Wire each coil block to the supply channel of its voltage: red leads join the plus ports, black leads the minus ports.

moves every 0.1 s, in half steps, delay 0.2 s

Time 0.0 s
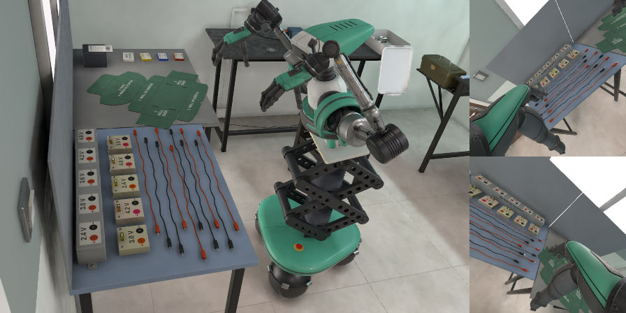C535 R519655622500600499401500486096t515488623i521606624m504606625r487607622l472604602e556637705 L557653544501600500599500513096t515512623i521394624m504394625r487393622l472396602e637661519

hold
R502492501 L502492501
R506474500499500502500e495492496 L506476500499500502500e514472503
R508454501e496476494 L508456501e525448508
R508438501e503462493 L508440501e531428510
R506444502e505462491 L506444502e525426512
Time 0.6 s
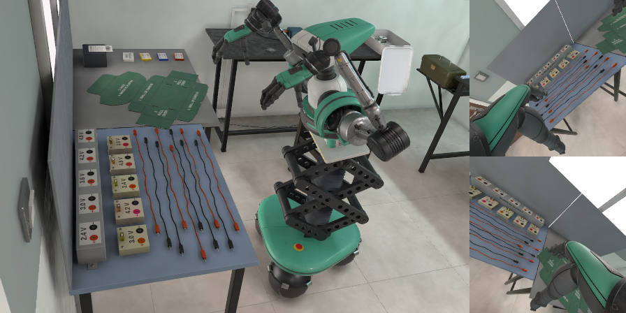C535 R519650622499600499401499486096t515488623i521606624m504606625r487607622l472604602e555635704 L558648544500600499599500513096t515512623i521394624m504394625r487393622l472396602e639656520

R500452500e505464493 L499450502e522434511
R494464500e506466496 L494460500e517442507
R494466500e505468498 L492466499e516446504
R496472499e503470499 L494472498e516450502
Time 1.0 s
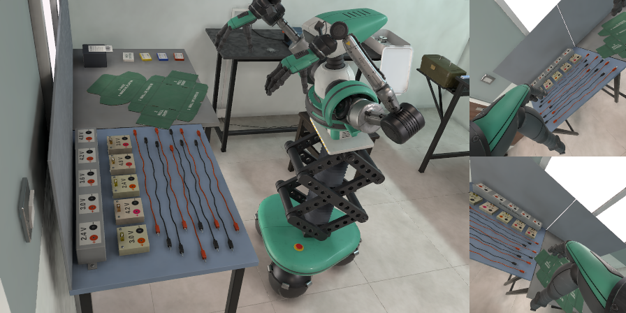C535 R520640623499600499401499487096t515488623i521606624m504606625r487607622l472604602e557627703 L558637545500600499599500513096t515512623i521394624m504394625r487393622l472396602e644641522

R496484499501500498500e500478500 L496484500500500500500e511462500
R496500499e496494499
hold
L496502499
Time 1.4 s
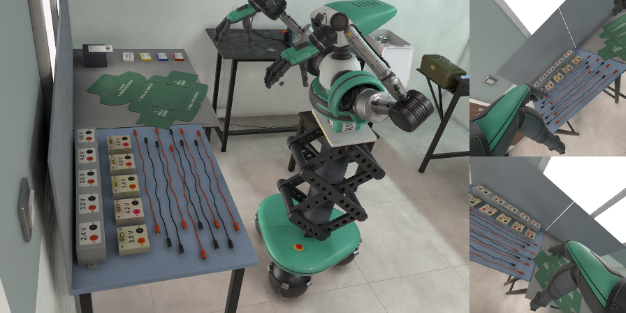C535 R519636622500600499401500487096t515488623i521606624m504606625r487607622l472604602e557623703 L558634545500600499599500513096t515512623i521394624m504394625r487393622l472396602e646634522

hold
L502496501500500500500
E499503
E490522
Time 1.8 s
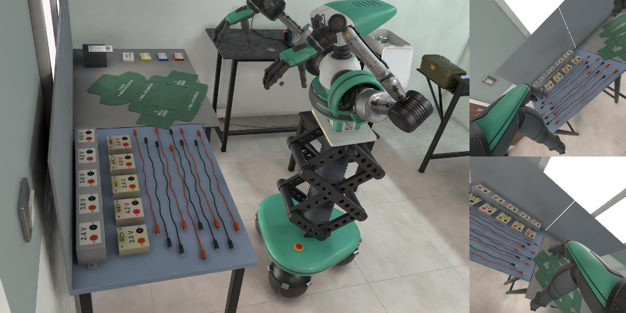C535 R518637622500600500401500487096t515488623i521606624m504606625r487607622l472604602e557623703 L557634544500600500599500513096t515512623i521394624m504394625r487393622l472396602e646634522

E477552
E462585
E453604
L502498501 E454603
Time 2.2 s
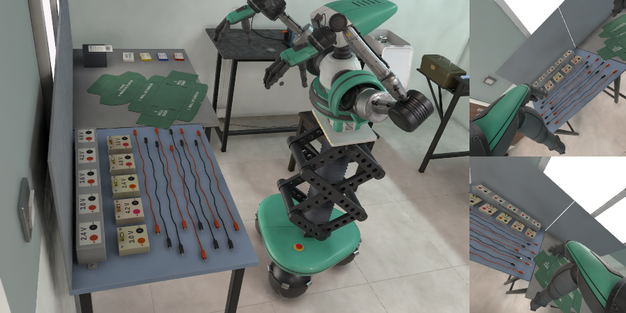C535 R519637622500600500401500487096t515488623i521606624m504606625r487607622l472604602e557623703 L557634545500600500599500513096t515512623i521394624m504394625r487393622l472396602e646634522

E465579
hold
hold
hold
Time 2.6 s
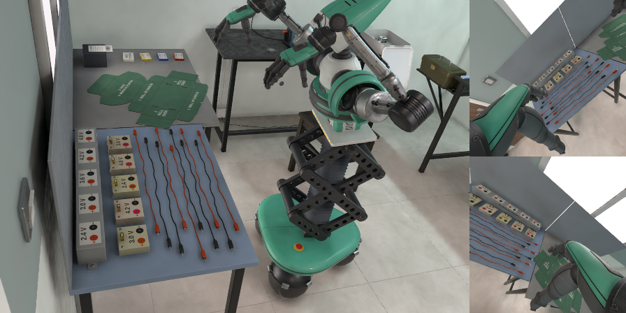C535 R519637622500600500401500487096t515488623i521606624m504606625r487607622l472604602e557623703 L557634545500600500599500513096t515512623i521394624m504394625r487393622l472396602e646634522

hold
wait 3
B501501500
B505504501
B510508503
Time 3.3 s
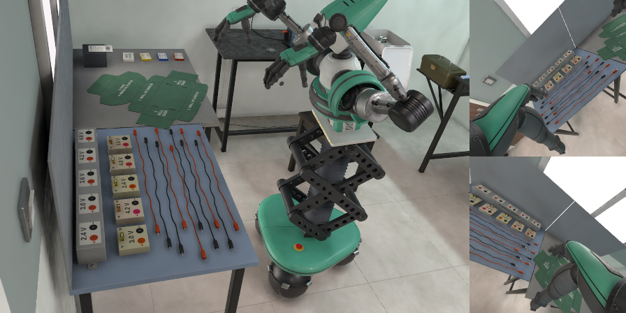C535 R519636622500600500401500487096t515488623i521606624m504606625r487607622l472604602e557623702 L557634545500600500599500513096t515512623i521394624m504394625r487393622l472396602e646634522

B516513505
B521518507
B527523508
B531526509
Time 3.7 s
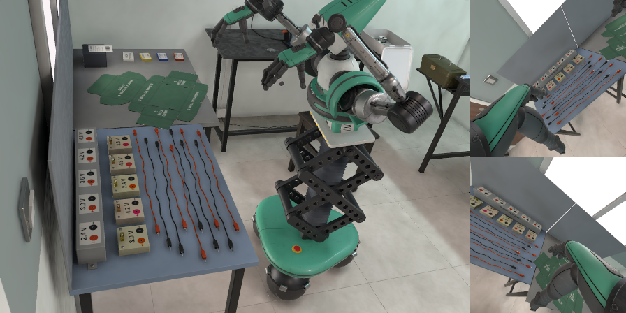C535 R514636616500600499401500485096t515488623i521606624m504606625r487607622l472604602e551623696 L554634538500600499599500514096t515512623i521394624m504394625r487393622l472396602e642634517

B535529510
B537532511
B540534512
B542536512
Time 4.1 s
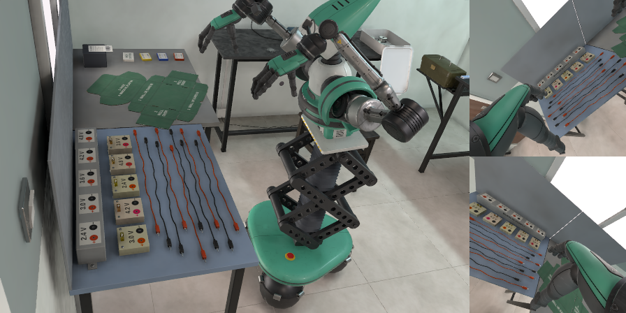C535 R503636599500600499402500483096t515488623i521606624m504606625r487607622l472604602e538623680 L544634522500600499599500517096t515512623i521394624m504394625r487393622l472396602e634634503

B544537513
B544538513
B543537513
B542536512
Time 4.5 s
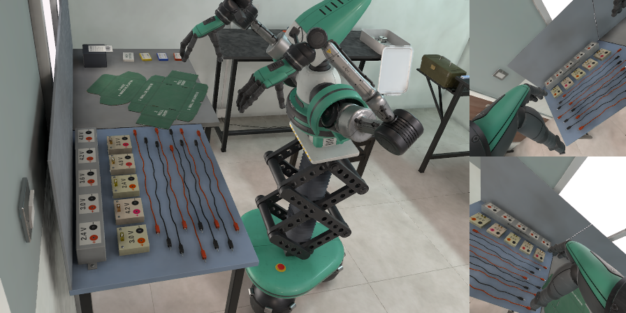C535 R490637576500600500402500479096t515488623i521606624m504606625r487607622l472604602e521623659 L534634501500600500598500520096t515512623i521394624m504394625r487393622l472396602e624634486

B541535512
B539533511
B535530511
B532526509
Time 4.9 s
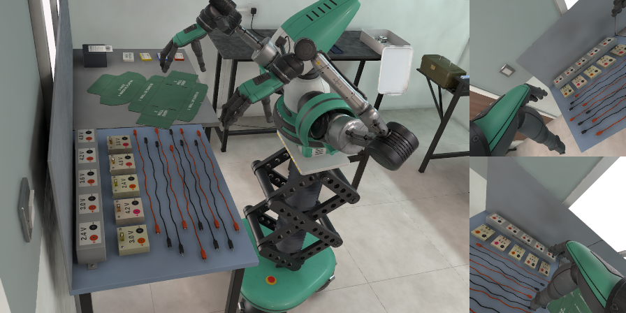C535 R478637554500600500403500476096t515488623i521606624m504606625r487607622l472604602e506623638 L524634481500600500597500524096t515512623i521394624m504394625r487393622l472396602e615634469

B527523508
B523519506
B517515505
B512510504
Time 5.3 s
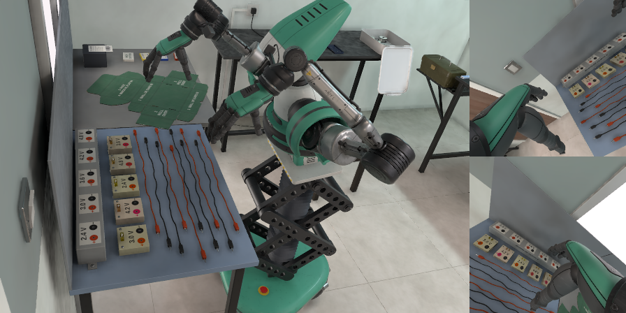C535 R469637539501600500404500473096t515488623i521606624m504606625r487607622l472604602e497623624 L518634467501600500597499526096t515512623i521394624m504394625r487393622l472396602e609634457

B506505502
hold
hold
hold
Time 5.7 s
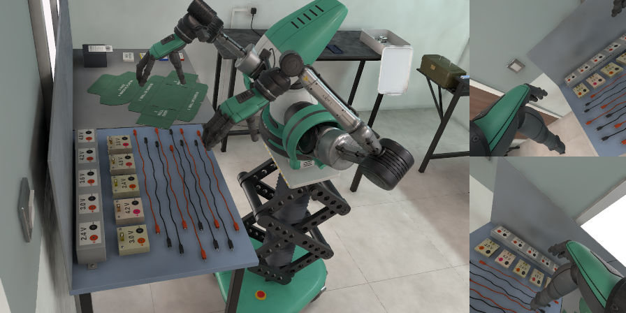C535 R467637535500600500404500473096t515488623i521606624m504606625r487607622l472604602e494623620 L516634463501600500596500527096t515512623i521394624m504394625r487393622l472396602e608634454

R500500500
hold
hold
hold
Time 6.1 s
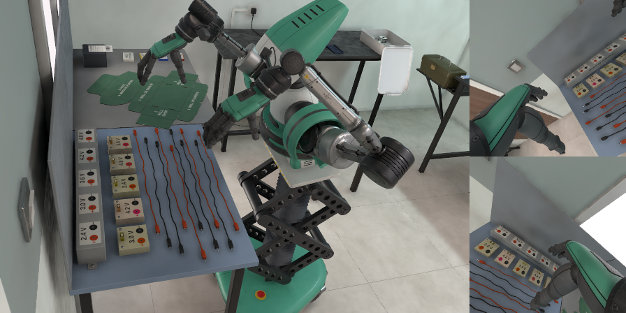C535 R468637535500600500404500473096t515488623i521606624m504606625r487607622l472604602e494623620 L516634464500600500596500527096t515512623i521394624m504394625r487393622l472396602e608634454

hold
hold
Li499500500m500508500r500503501
Li497500500m500530494r500525500l501510505
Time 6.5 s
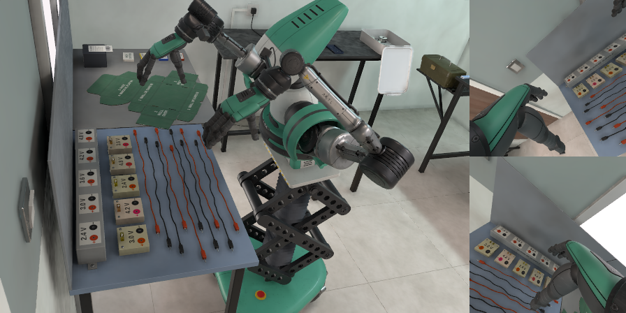C535 R468636535500600500404500473096t515488623i521606624m504606625r487607622l472604602e494623620 L516634464500600500596500527096t515512623i521394624m504394625r487393622l472396602e608634454

Li495500500m501553474r501555484l504540505
Li495500500m502551453r502559458l507562483
Lm502529457r502537446l506551456
Lm501509476r501512463l503524456
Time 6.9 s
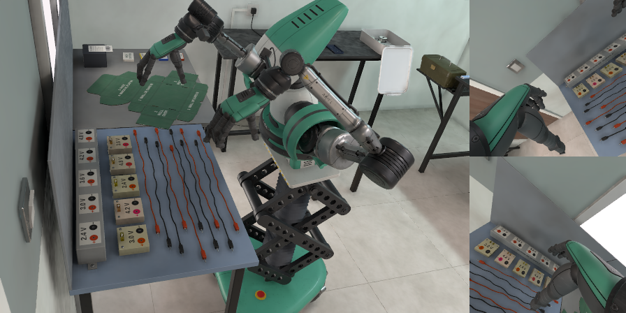C535 R468637535500600500404500473096t515488623i521606624m504606625r487607622l472604602e494623620 L516634464500600500596500527076t515512623i516395624m505448599r488448605l476438606e608634454

Lm500501492r501501485l500502474
Lr501500496l500500494
Lm500500499l501500498
Ri499500500m500493500r500499500 Lr500500499l501500498
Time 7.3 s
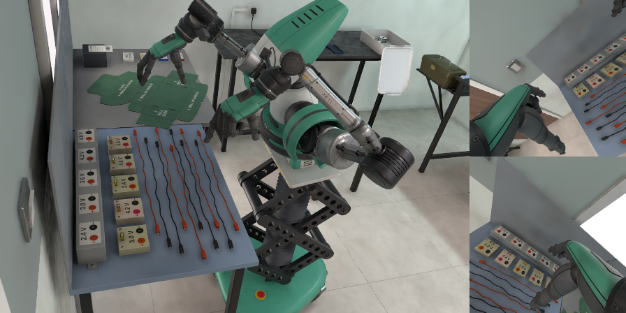C535 R468637535500600500404500473096t515488623i521606624m504606625r487607622l472604602e494623620 L516634464500600500596500527072t515512623i515395624m506456574r490460567l478462562e608634454

Ri497500500m500467494r500480501l501492504
Ri495500500m501445473r501448487l503463506
Ri495500500m502449457r502438457l507439486
Rm502473461r502459447l506447460
Rm501492478r502486461l505474456
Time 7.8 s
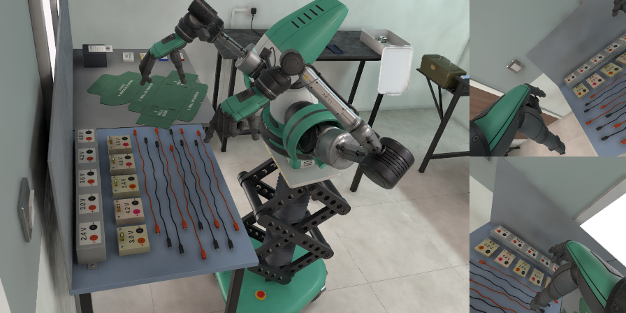C535 R468637535500600500404500473079t515488623i517605624m504560609r488567616l474579609e494623620 L516634464500600500596500527072t515512623i515395624m506456574r490460566l479461560e608634454

Rm500497492r501498487l501496474
Rm500499495r500500498l500500491
Rr500500498l500500498
Rr500501497l500500498
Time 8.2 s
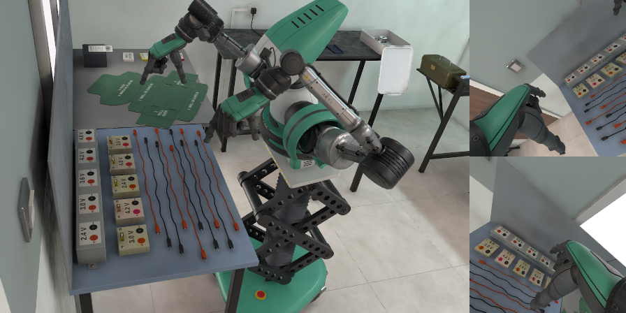C535 R468637535500600500404500473071t515488623i515605624m506543578r490539569l479539564e494623620 L516634464500600500596500527072t515512623i515395624m506456574r490460566l479461560e608634454

Rr500500498
Rr500500499l500500498
Rl500500498
hold
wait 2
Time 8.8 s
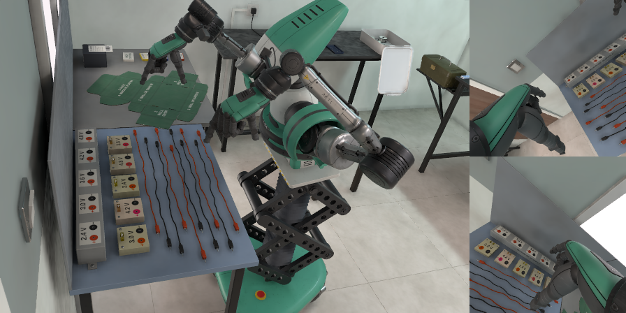C535 R468637535500600500404500473072t515488623i515605624m506543575r490540567l478539560e494623620 L516634464500600500596500527072t515512623i515395624m506456574r490460566l479461560e608634454

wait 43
Ri500498501 Li500502501
Rt500506502i500488502 Lt500494502i500512502
Rt500511501i500483501 Lt500489501i500517501
Rt500511501i500486500 Lt500489501i500514500
Rt500511500i500490500 Lt500489500i500510500
Rt500511500i500489500 Lt500489500i500511500
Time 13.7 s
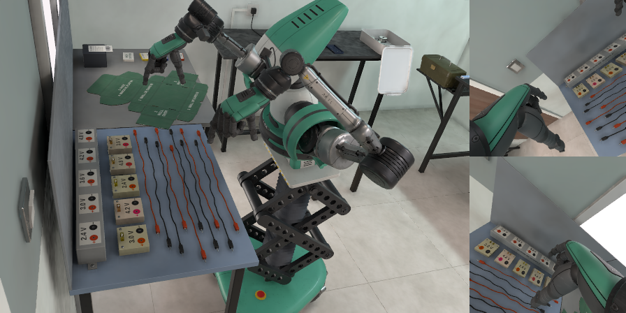C535 R468637535500600500404500473056t515496625i515591625m506543575r490540567l478539560e494623620 L516634464500600500596500527056t515504625i515409625m506456574r490460566l479461560e608634454

Rt500512500i500487500 Lt500488500i500513500
Rt500511500i500488500 Lt500489500i500512500
Rt500510500i500488500 Lt500490500i500512500
Rt500510500i500489500 Lt500490500i500511500
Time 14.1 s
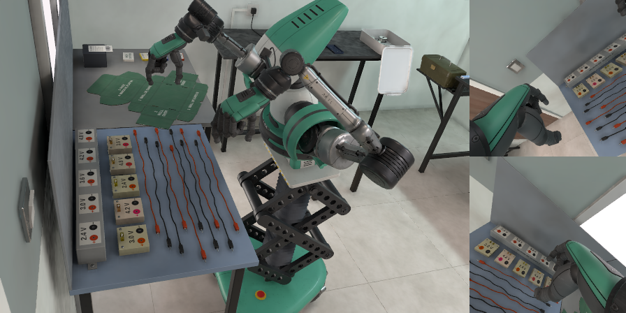C535 R468637535500600500404500473035t515510625i515577625m506543575r490540567l478539560e494623620 L516634464500600500596500527036t515490625i515423625m506456574r490460566l479461560e608634454

Rt500509500i500495500 Lt500491500i500505500
Rt500510500i500496500 Lt500490500i500504500
Rt500501500 Lt500499500
Rt501514496i502483495m500500498r500500498l500501498 Lt501486496i502517495m500500499r500500498l500499498
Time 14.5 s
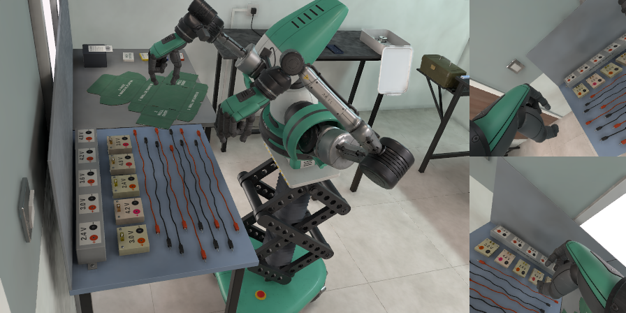C535 R468637535500600500404500473019t515521625i515566626m506543575r490540567l478539560e494623620 L516634464500600500596500527019t515479625i515434626m506456574r490460566l479461560e608634454

Rt500503500i500499500m500501500r500500499l501500500 Lt500497500i500501500m500500501r500500499l500499500
Rt500508498i500494498m500500499l501500500 Lt501492498i501506498m500501500l500500499
Rt502521493i503484493m500500498r500501498l500500498 Lt502479493i503516493m500500498r500500498l500500498
Rt499500500i500502500m500500501r500500501l500501500 Lt499500500i500498500m500500499r500500501l500500501
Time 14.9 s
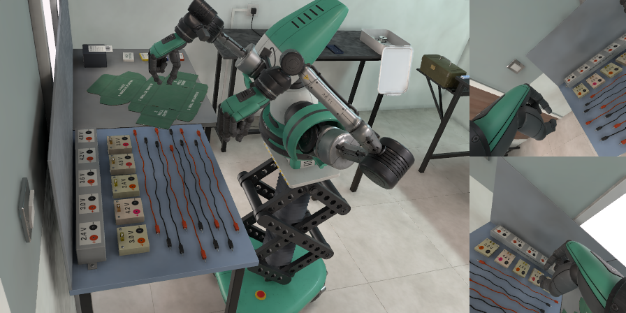C535 R468637535500600500404500473006t516530623i516558624m506544574r490540565l479539559e494623620 L516634464500600500596500527006t516470623i516442624m506456574r490460565l479461559e608634454

Rt499494502i498511503m500500501r500500501l500500501 Lt499507502i498489503m500500501l500500501
hold
Rt500495502
Rt500498501 Lt500501501
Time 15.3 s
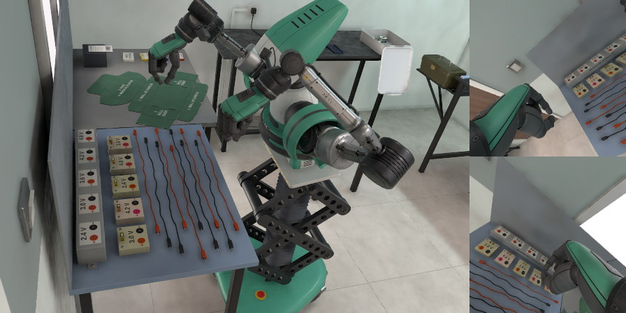C535 R468637535500600500404500473005t515532623i516560624m506544574r490540566l479539559e494623620 L516634464500600500596500527005t515468623i516440624m506457574r490460566l479461559e608634454

hold
R501500498498500499500
R502504492495500496500
R506508485490498493500
R511512476484498491500e496504505
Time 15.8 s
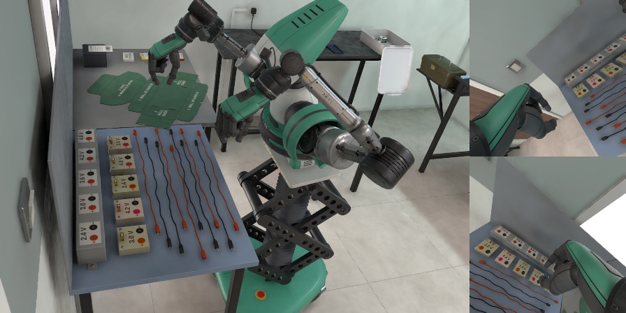C535 R468637535501600499404500473009t515529625i515563625m506544574r490540566l479539560e494623620 L516634464500600500596500527009t515471624i515437625m506457575r490460566l479461559e608634454

R514514466477498487500e497504510
R520516460472498482500e495508511
R525518455465498476500e490514512
R531514449461500470500e490516514
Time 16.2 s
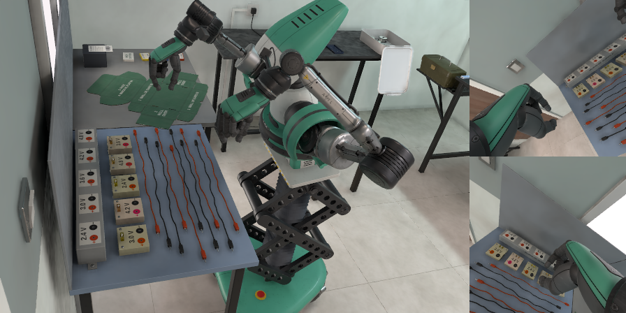C535 R470639529508599486404504471009t515529625i515563625m506544574r490540566l479539560e493625621 L516634464500600500596500527009t515471625i515437625m506457575r490460566l479461559e608634454

R538512446457502463500e490518514
R543508444454504456500e489520516
R548500443450506448500e489522518
R551490446449510440500e488524519
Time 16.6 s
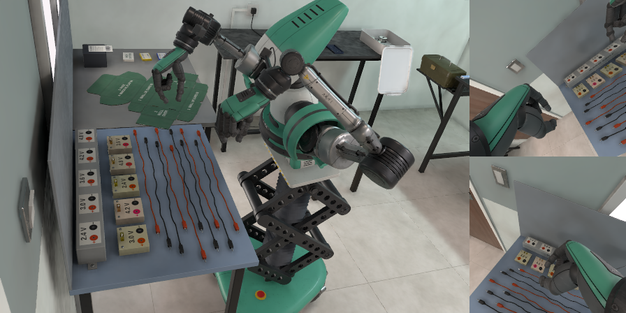C535 R478642517529587460407517469009t515529625i515563625m506544574r490540566l479539560e491628624 L516634464500600500596500527009t515471625i515437625m506457575r490460566l479461559e608634454

R550480450447512431500e487528523
R546468457445514424500e487530523
R537456465445516416500e487532523
R522450473446520405500e487538525
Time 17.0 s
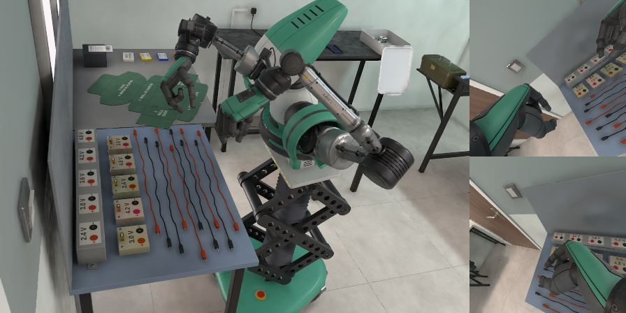C535 R489638505555549432417544464009t515529625i515563625m506544574r490540566l479539560e488633628 L516634464500600500596500527009t515471625i515437625m506457575r490460566l479461559e608634454

R505440483446522397500e490534528
R487442496448522390500e492534529
R462444508450522386500e492534529
R440454520453524382500
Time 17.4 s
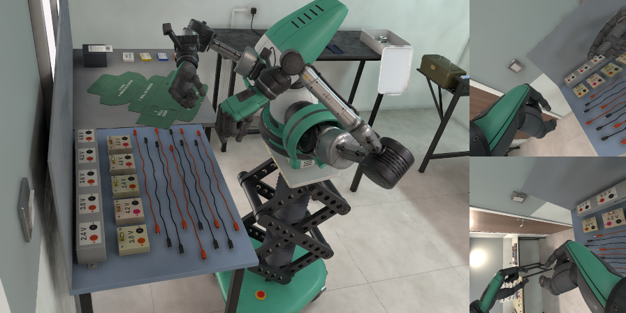C535 R492625499554481418451572451009t515529625i515563625m506544574r490540566l479539560e486640633 L516634464500600500596500527009t515471625i515437625m506457575r490460566l479461559e608634454

R418470533453524380500
R402488545452526378500
R388512555452528378500e496542528
R383538566451530380500e500534529
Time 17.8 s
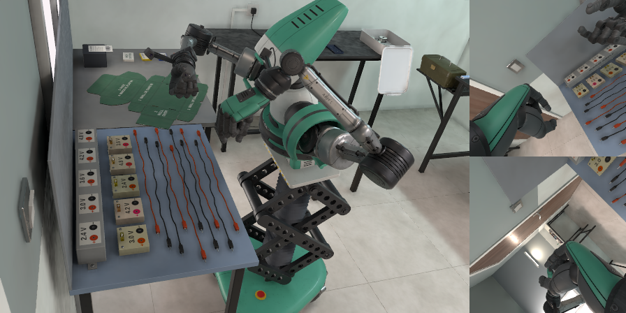C535 R477614505501429430504570429009t515529625i515563625m506544574r490540566l479539560e485647638 L516634464500600500596500527009t515471625i515437625m506457575r490460566l479461559e608634454

R383562575450532384500e501534527
R390586585451536388500e502532528
R401610590452540393500e503534526
R416624599454544399500e505528524
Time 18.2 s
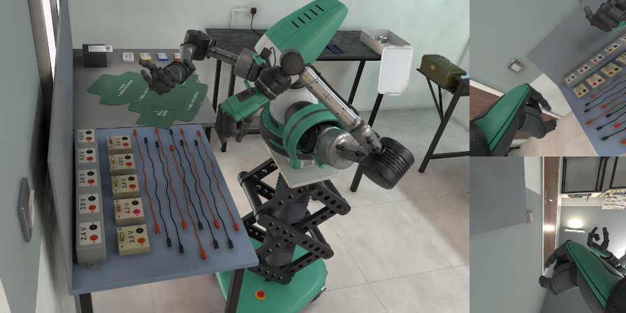C535 R451624520430440462528525407009t515529625i515563625m506544574r490540566l479539560e485653644 L516634464500600500596500527009t515471625i515437625m506457575r490460566l479461559e608634454

R431636601456550406500e505522520
R449650604462554414500e504522516
R465658607468558422500e504516514
R479660610474562430500e504508509
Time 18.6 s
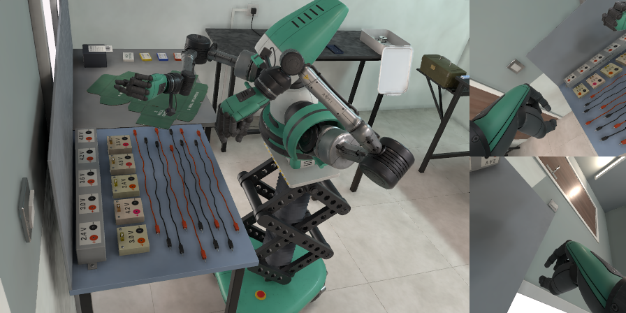C535 R433652541400496501500482402009t515529625i515563625m506544574r490540566l479539560e486659649 L516634464500600500596500527009t515471625i515437625m506457575r490460566l479461559e608634454

R495652613480566438500e502500507
R509640613486566446500e501498502
R518622611492566454500e500496500
R525604607498564464500e499496498
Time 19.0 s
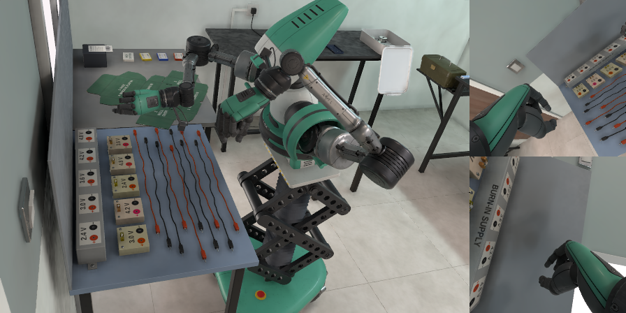C535 R431686565418544538449477417009t515529625i515563625m506544574r490540566l479539560e487660652 L516634464500600500596500527009t515471625i515437625m506457575r490460566l479461559e608634454

R532582599501558473500e499496496
R533564587504552480500e499494496
R532548576504544485500e501494498
R528534562505536489500e500496500
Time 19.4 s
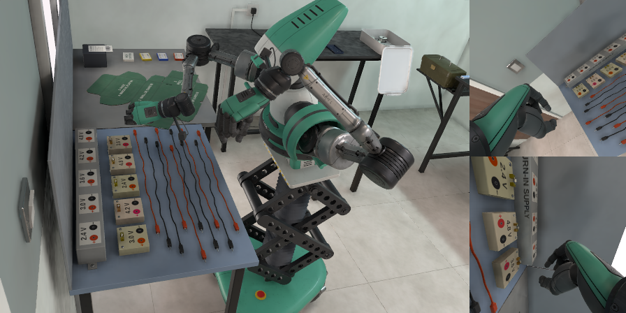C535 R438707587453560564416491446009t515529625i515563625m506544574r490540566l479539560e488659652 L516634464500600500596500527009t515471625i515437625m506457575r490460566l479461559e608634454

R522522548507528491500e499498496
R516516532505520495500e498498493
R510508517503512497500
hold
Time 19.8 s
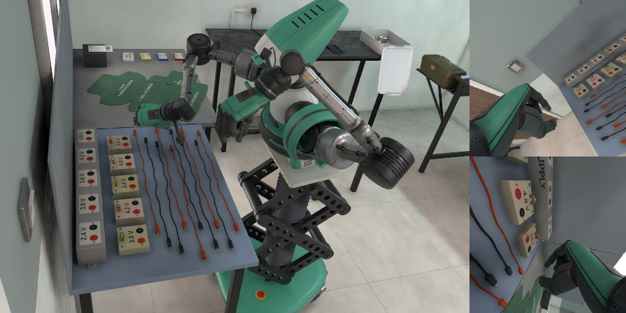C535 R444714600474561575405499468009t515529625i515563625m506544574r490540566l479539560e488659652 L516634464500600500596500527009t515471625i515437625m506457575r490460566l479461559e608634454

hold
hold
hold
hold
L501502498
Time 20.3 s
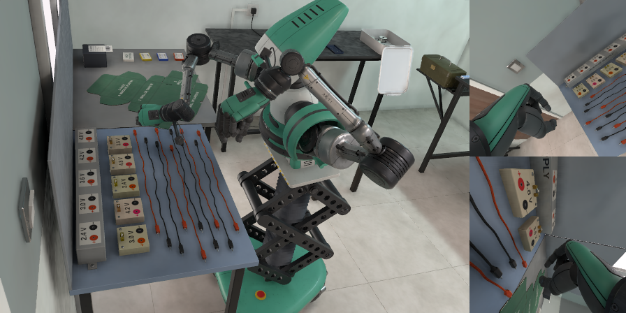C535 R445714601477560576404500471009t515529625i515563625m506544574r490540566l479539560e488659652 L516634464500600500596500527009t515471625i515437625m506457575r490460566l479461559e608634454

L500506492501498498500
L501516482502494499500
L500526471503490497500
L500538463505488495500e502524492
L500546456506486493500e503528490
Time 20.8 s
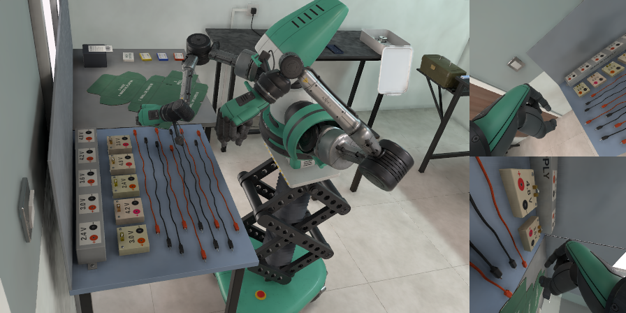C535 R445714601477561576404500471009t515529625i515563625m506544574r490540566l479539560e488659652 L516637460502600501595498530009t515471625i515437625m506457575r490460566l479461559e607637452

L499558454506486493500e499536487
L495568453505484491500e494540484
L493582452506484487500e490548483
L491590458506484485500e484550483
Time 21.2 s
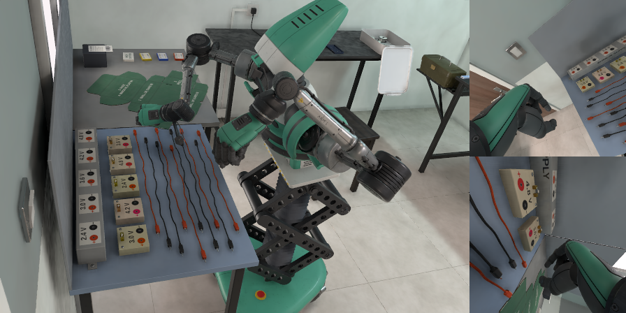C535 R445714601477561576404500471009t515529625i515563625m506544574r490540566l479539560e488659652 L516649451506600506592492539009t515471625i515437625m506457575r490460566l479461559e607644450

L487600465504484485500e480554484
L482606474503486482500e475554485
L477610485501490482500e467554484
L471614498499494481500e458558486
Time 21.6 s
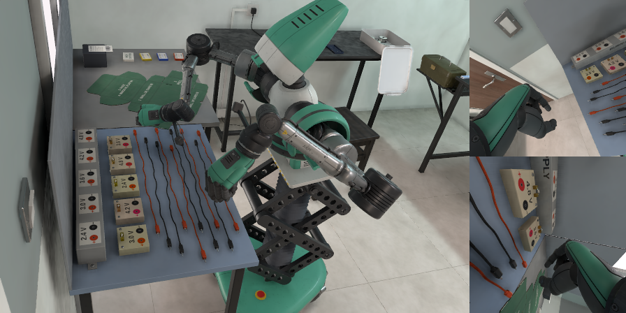C535 R445714601477560576404500471009t515529625i515563625m506544574r490540566l479539560e488659652 L514668444516598511585481548009t515471625i515437625m506457575r490460566l479461559e603654447

L465612513495496480500e449558488
L460610524492500479500e442552492
L457602535487504480500e439544495
L456598546483508480500e432540499
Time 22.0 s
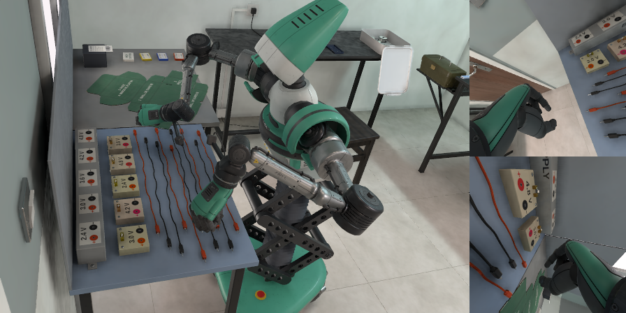C535 R445714601477560576404500471009t515529625i515563625m506544574r490540566l479539560e488658652 L508691446529595510581470551009t515471625i515437625m506457575r490460566l479461559e593666444

L455588554480510484500e430534503
L456578558475512487500e427526506
L458568561472516488500e426518510
L458556561469518491500e425512514
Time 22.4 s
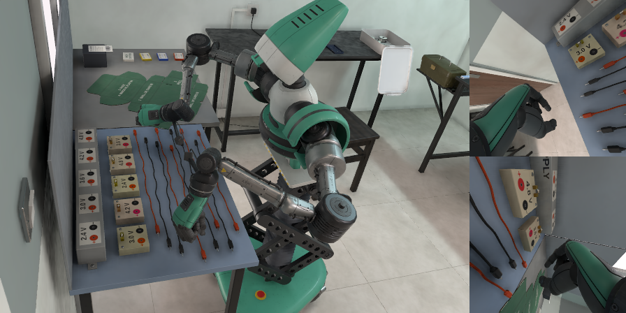C535 R445715601477560576404500471009t515529625i515563625m506544574r490540566l479539560e488659652 L500709456541591495580467550009t515471625i515437625m506457575r490460566l479461559e579673445

L460544559466518494500e427504516
L466538555464518496500e430498518
L469528551463520498500e434492519
L472520546464520502500e440488520
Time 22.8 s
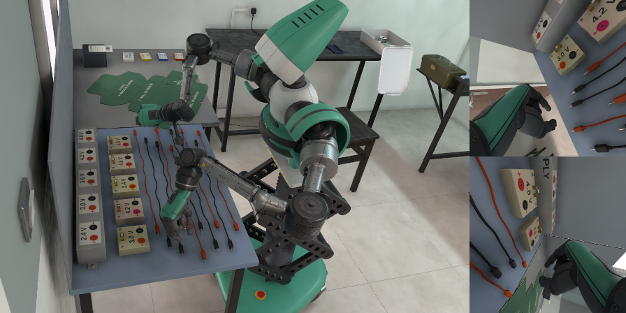C535 R445715601477560576404500471009t515529625i515563625m506544574r490540566l479539560e488659652 L492719466543585468585474547009t515471625i515437625m506457575r490460566l479461559e564674448

L474514540465520505500e446486520
L478508533467518505500e453482520
L482504528470516504500e457480519
L483500522474516505500e463482519
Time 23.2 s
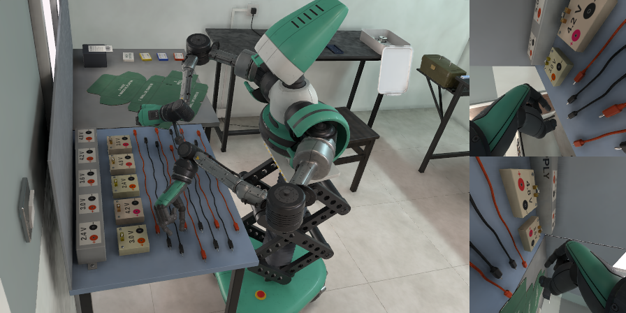C535 R445714601477560576404500471009t515529625i515563625m506544574r490540566l479539560e488659652 L486722474535574443591487539009t515471625i515437625m506457575r490460566l479461559e553671452

L484498518476514505500e471486515
L488496513479512507500e475484514
L492498512484510506500e480486511
L495498509489508503500e487490509
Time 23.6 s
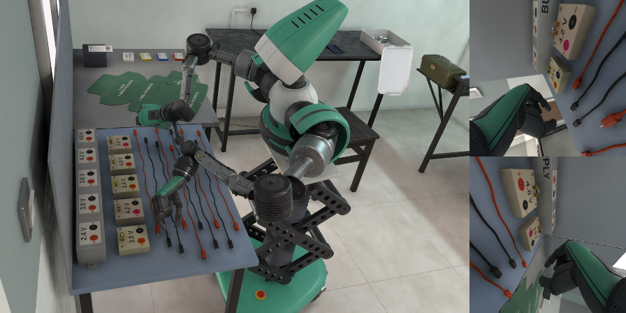C535 R445715601477560576404500471009t515529625i515563625m506544574r490540566l479539560e488659652 L482721477526564428595497531009t515471625i515437625m506457575r490460566l479461559e546668455

L496498505493504502500e492494506
hold
hold
hold
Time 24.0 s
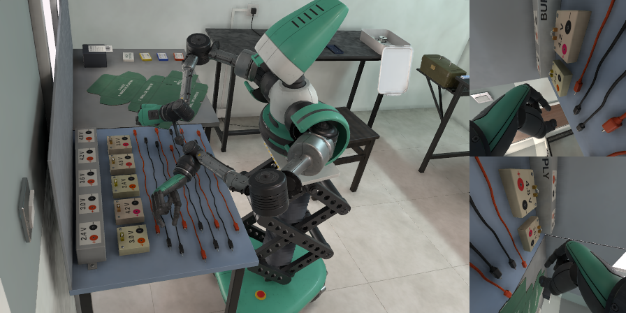C535 R445714601477560576404500471009t515529625i515563625m506544574r490540566l479539560e488659652 L481721478522560423596500528009t515471625i515437625m506457575r490460566l479461559e544666457

R499522502i500501500 L501514502499502498500t500501500i500498501
R497544503501500502500 L503530503
R497560503 L501542502i500499500
R498560501 L499542502
